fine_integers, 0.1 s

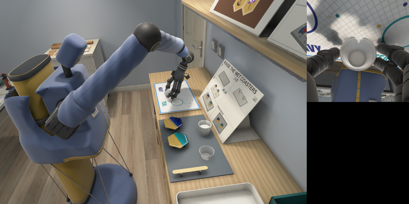R 593 196 43, -48 -12 -87, 26 -97 -1, 66, tips 0 -45 176, 15 45 178, -15 42 178. Base. Camera 574 -976 746, -7 83 -55, 100 2 -8
59328,19560,4335,29516,3886,-7905,6559,0,-4469,17639,1517,4514,17815,-1517,4165,17760,0,0,0

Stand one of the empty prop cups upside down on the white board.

59120,19373,4487,30309,4000,-5326,7960,0,-5218,17629,1517,5100,17802,-1517,5011,17753,2,18,3
